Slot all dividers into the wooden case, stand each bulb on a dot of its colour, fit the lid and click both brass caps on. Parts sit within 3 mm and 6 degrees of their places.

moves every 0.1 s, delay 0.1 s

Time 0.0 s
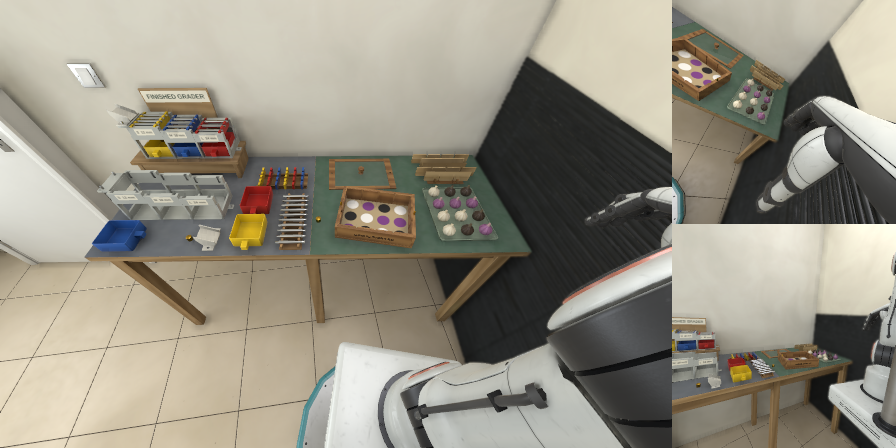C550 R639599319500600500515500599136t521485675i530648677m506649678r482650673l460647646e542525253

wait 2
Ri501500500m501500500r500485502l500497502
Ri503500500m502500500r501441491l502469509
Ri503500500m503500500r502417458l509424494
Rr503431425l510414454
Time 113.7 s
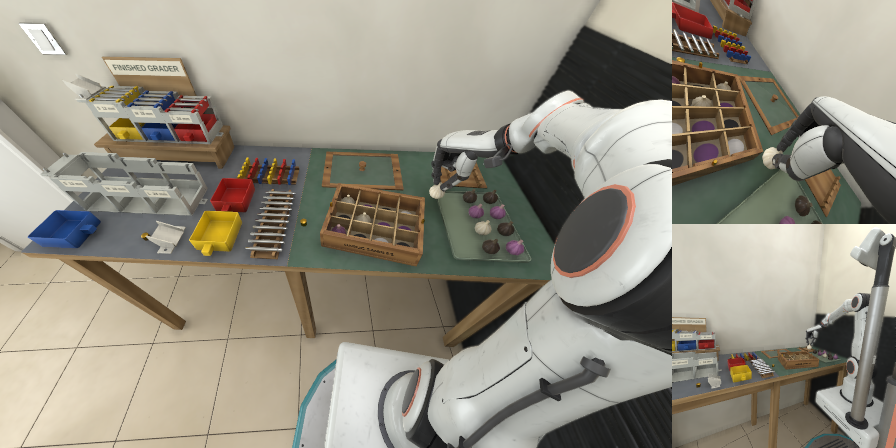C550 R568620382496600508449491585000t522552676i523578678m509564590r486559580l469559572e545532259

R446500458m500500499r499502499
R446500459
R449499462
R455500466
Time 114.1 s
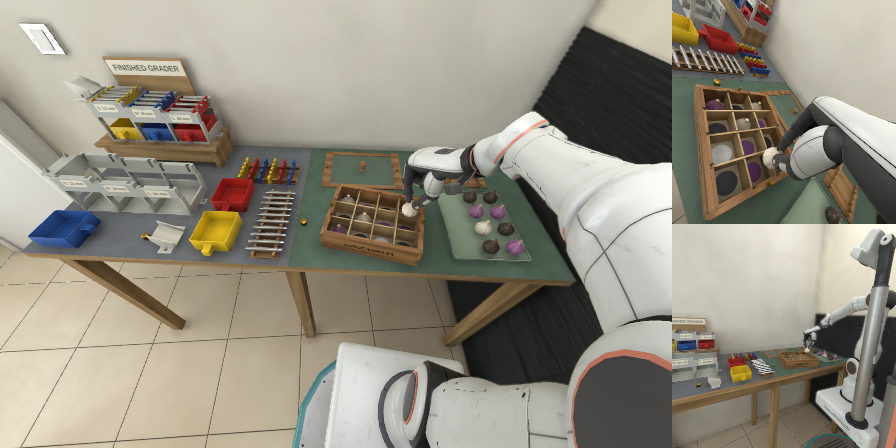C550 R545620365496600508449491585000t522552676i523578678m509564589r486561580l469559572e537534236

R466501474
R480506485
R491509493
hold
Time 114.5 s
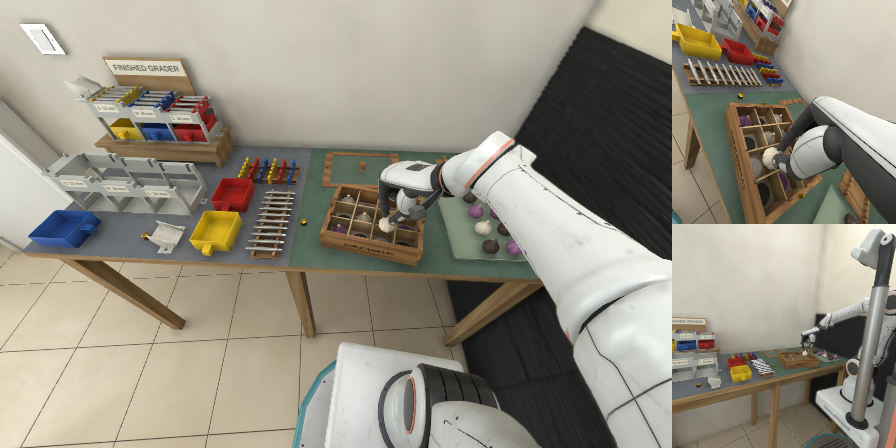C550 R532622355496600508449491585000t522552676i523578678m509564589r486561579l469559572e537537226

R500501500
hold
hold
hold
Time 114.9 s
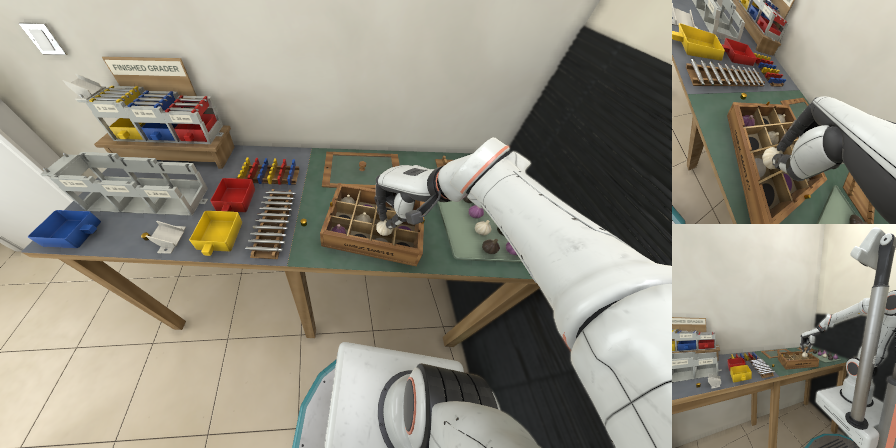C550 R532623355495600507449491585000t522552676i523578678m509564589r486561579l469559572e537537226

hold
hold
R501500501
hold
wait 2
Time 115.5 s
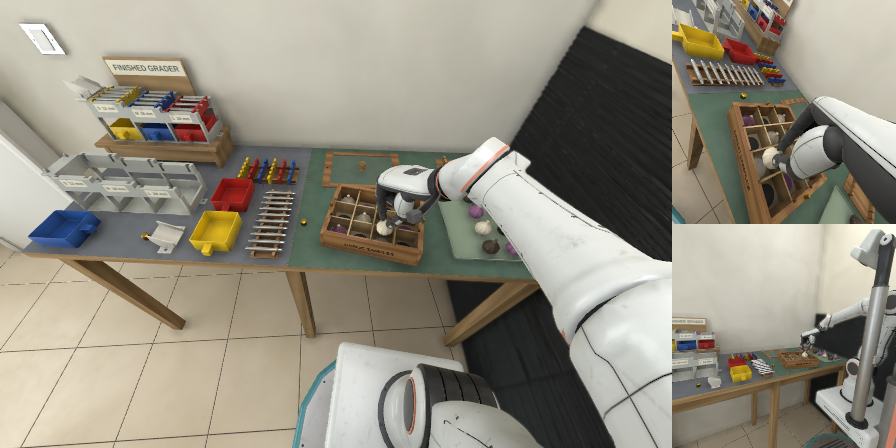C550 R532623355495600507449491585000t522552676i523578678m509564589r486561579l469559572e537537226

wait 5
R501504500
R501511500
R501520500
R500527499
R500527500
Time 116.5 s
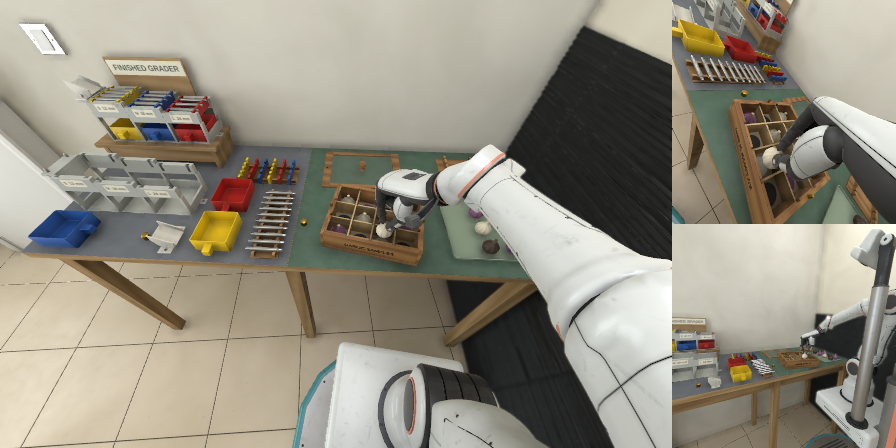C550 R532630355495600507448492585000t522552676i523578678m509564589r486561579l469559572e538536229

R501523500
R501516500
R501511499t501509497i501492497
Rt500503499i500497499
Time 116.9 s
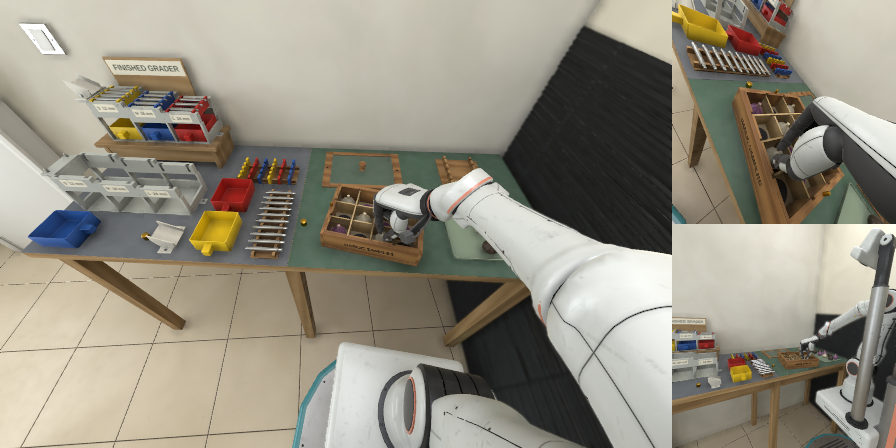C550 R532639355495600507449491585000t522552676i523578678m509564589r486561579l469559572e538535233

R500501499t500499500i500501500
Rt500499500i500501500
Rt500498500i500502500
Rt500498500i500502500
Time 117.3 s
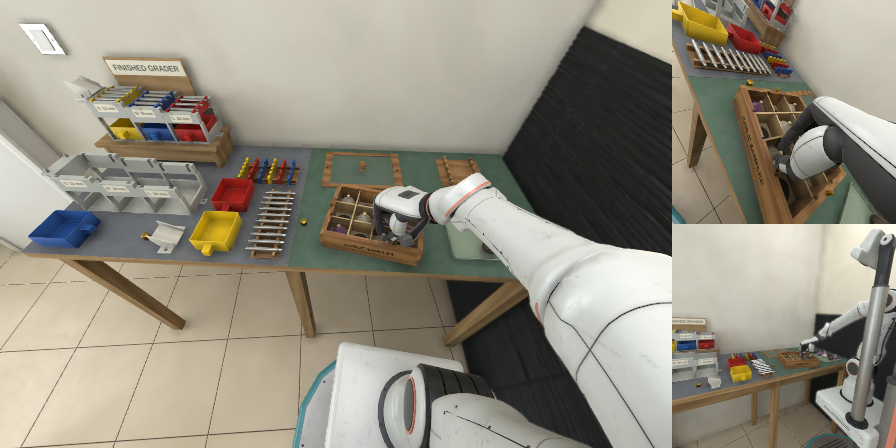C550 R532640355495600507449491585001t521549676i523581678m509564589r486561579l469559572e538535233

Rt501497500i500503500
Rt500498500
Rt500499500i499503500m500498504r500498503l501498503
Rt499500500m500498507r501497504l500498505
Rt500501500
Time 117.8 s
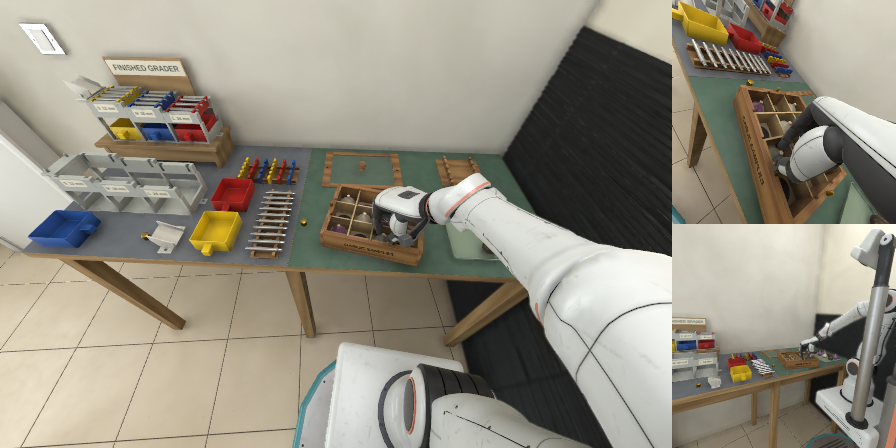C550 R532640355495600507449491585004t522548676i523584678m509562591r486560581l469558574e538535233

Rr501499503
Rm500499504r500499503l501500502
Rm500498505l501500502
Rm500498505r499499503l500500502
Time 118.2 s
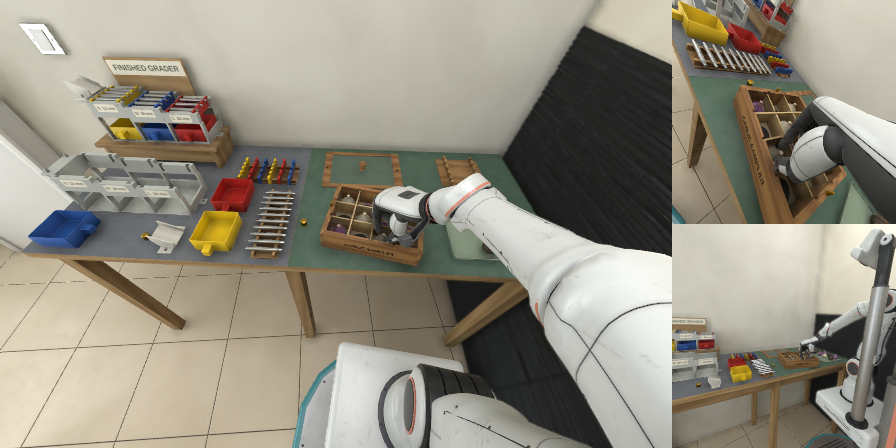C550 R532640355495600507449491585003t522548676i522585678m509561598r487557586l469557578e538535233

R501499500t500499500m500500503r499500503l500500502
R501494500m500501503r500500503l500500502
R501487500r500500503l501500502
R501478500m500501503r500500503l501500502
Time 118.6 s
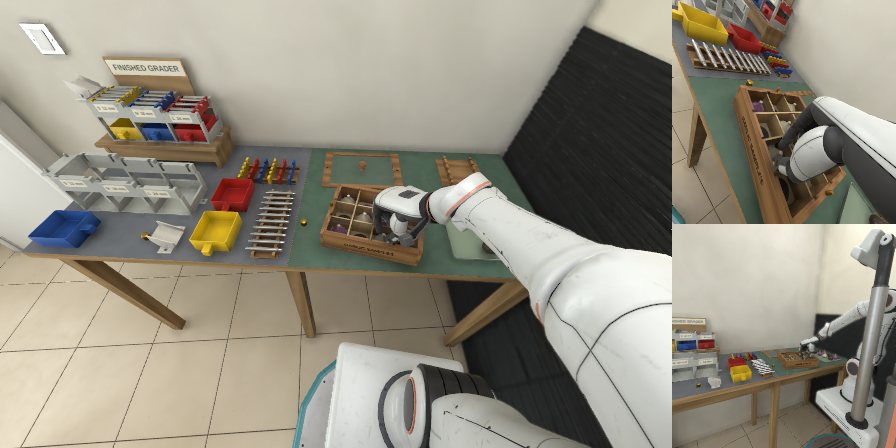C550 R532638355495600508449491585003t521548676i522585678m509560602r486557589l469557581e538535231

R505473501r500500503l500500502
R516479502m499501502r500500503l500499502
R529490504
R543498507l501499501
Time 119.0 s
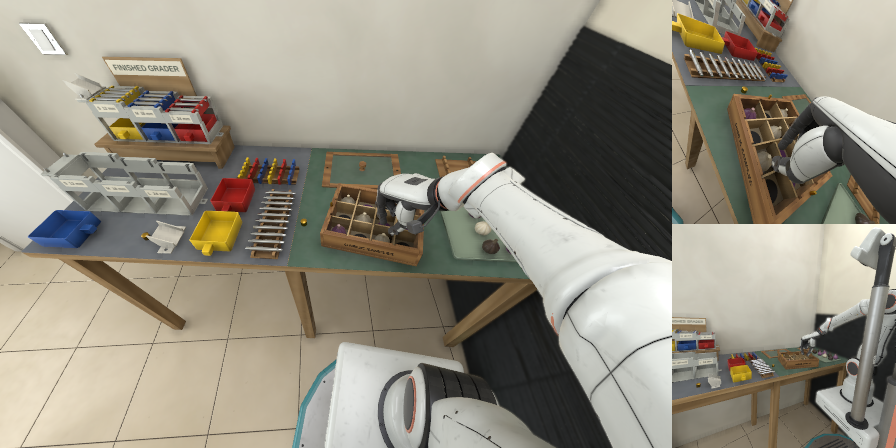C550 R537629356496600508449491585004t521548676i522585678m509561605r486557593l469556583e536535231

R554500510l501499501
R561501510
R565501511
R565501511
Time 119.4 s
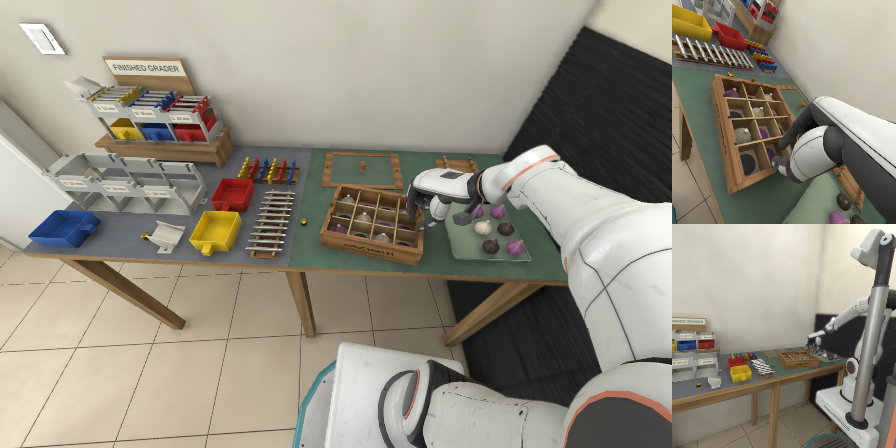C550 R560628360495600508449490585004t521548676i522585678m508562605r486557594l470555584e538532247

R566500510
R564500510
R563500510
R563501510
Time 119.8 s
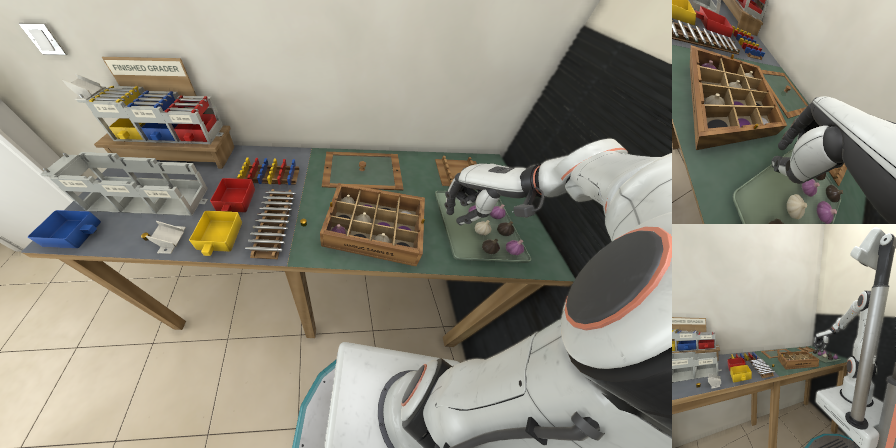C550 R588628365494600508448490585004t521548676i522585678m508562605r486557594l470555584e551533263

R559501510
R548502508
R535504506
R520508503
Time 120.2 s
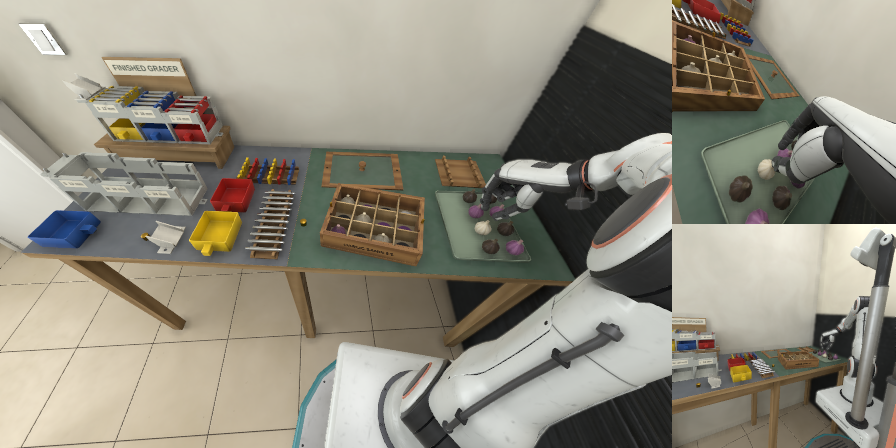C550 R611629369494600508448491585004t521548676i522585678m508562605r486557594l470555584e564537273

R508510501
R501507500
hold
hold
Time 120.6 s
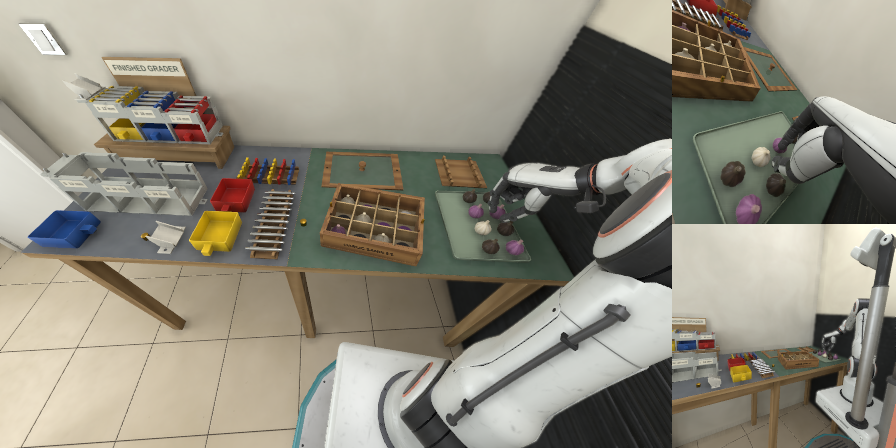C550 R615633369495600508449491585004t521548676i522585678m508562605r486557594l470555584e566538274

hold
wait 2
R499499499
hold
R499499499
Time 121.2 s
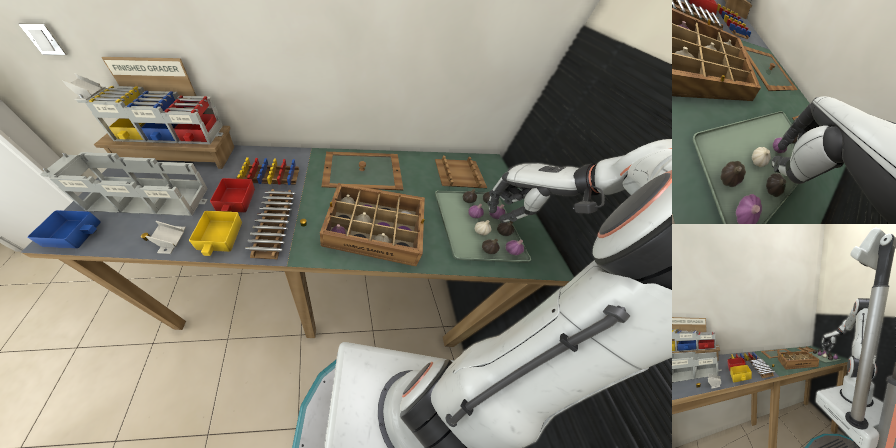C550 R615633369495600508449491585004t521548676i522585678m508562605r486557594l470555584e566538274

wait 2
R496502499
R493506498
R490511498
R490514498
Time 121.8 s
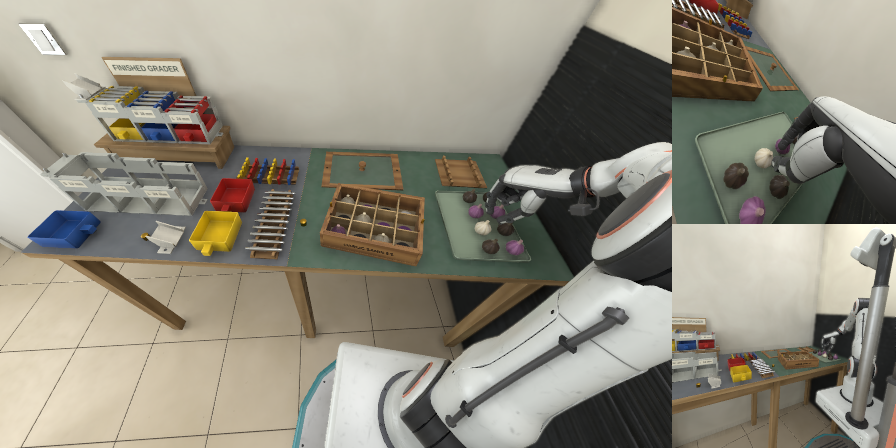C550 R612635369495600508449491585004t521548676i522585678m508562605r486557594l470555584e565537274

R492513499
R497510499t500502500i500497500
R499507499t500504500i501495500
R500505499t500504500i501495500
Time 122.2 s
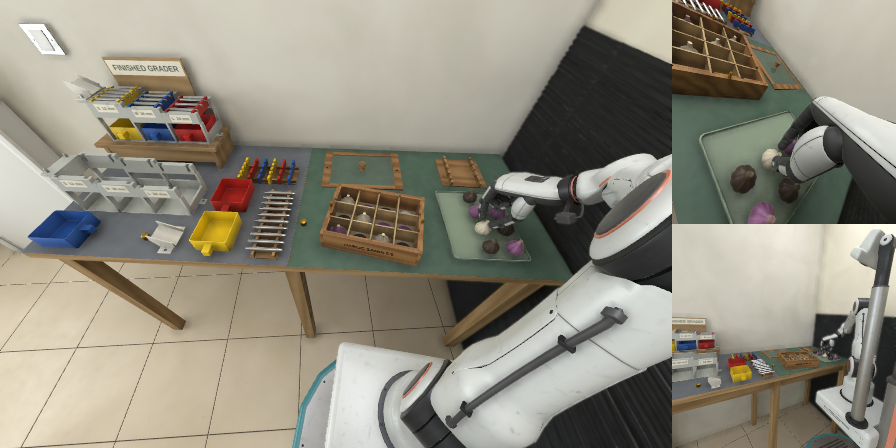C550 R610640369495600508449491585001t522549676i523582678m508562605r486557594l470555584e565537274

Rt500504500i501495500
Rt500499500i500499500
Rt500504499i500495498m500500499r500500499l500500499
Rt501509497i501491496m501500496r500500496l501501497
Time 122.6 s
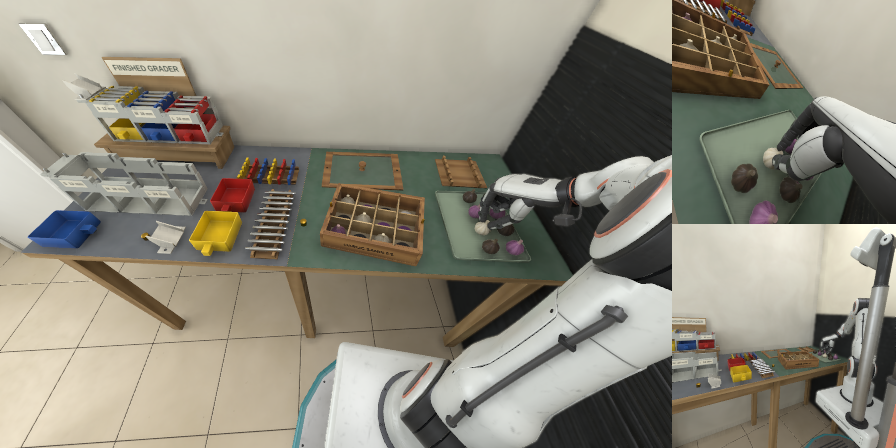C550 R610641369495600508449491585000t522550677i523579678m508562605r486557594l470555584e565538274

Rt501513496i502489496m501500495l501501496
Rm500500495r500500496l501501496
Rm500500495r500500496l501501496
R500493499m500500496r500500496
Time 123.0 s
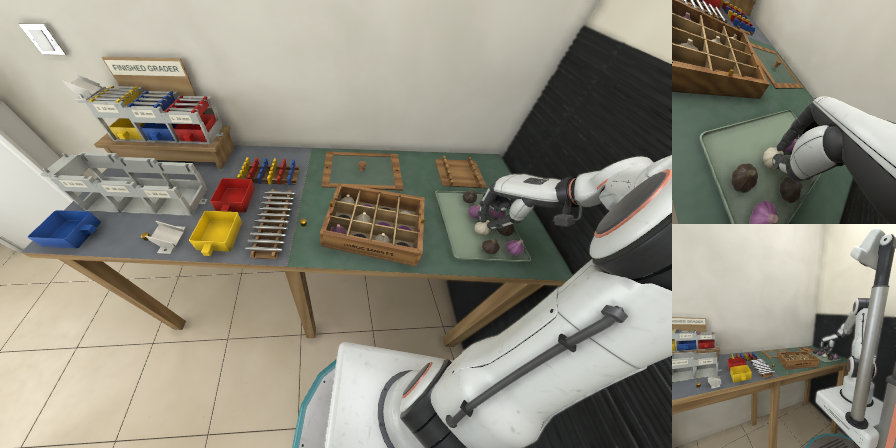C550 R611641369495600508449491585000t522552676i523579678m509562599r486557588l470557579e565538274

R499486499m500500496r500501496l500501497
R498473500m500500496r500501496l500501497
R494463501
R483459503m500500496r499501496l500501497
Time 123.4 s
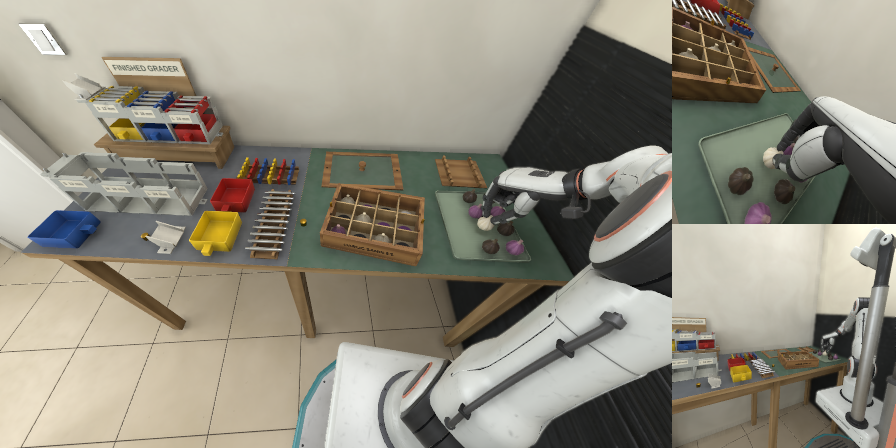C550 R610630369496600508449491585000t522552676i523578678m509562594r487557584l470558575e562536272

R470466506
R455479511m500501497r499502498l500501498
R445490513
R439496515m500502498r500502499
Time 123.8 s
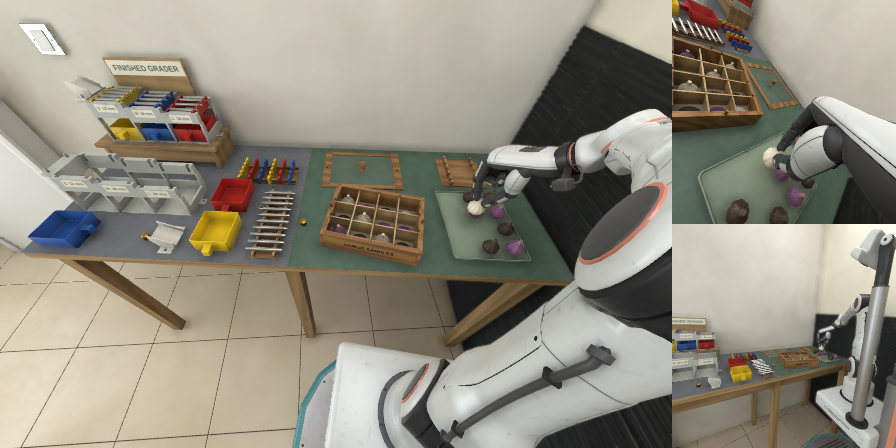C550 R592621373496600507449492585000t522552676i524578678m509563591r486559581l469559573e552533266

R437498515
R438499514r500502498l500500499
R442500513
R452501511
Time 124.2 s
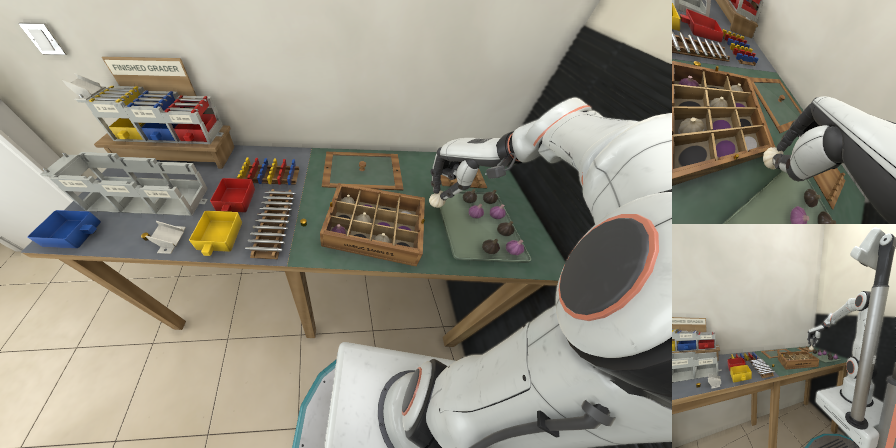C550 R566620379496600507449492585000t522552676i524579678m509565589r486561579l469559572e546532260

R463502509
R479506505
R491509502
R499506500
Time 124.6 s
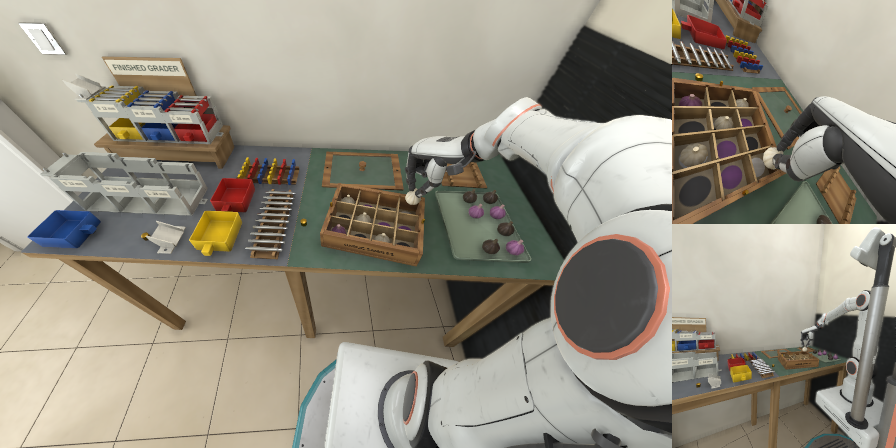C550 R555623382496600507448492585000t522552676i524579678m509565589r486561579l469559572e545532259

hold
R501500499
hold
hold
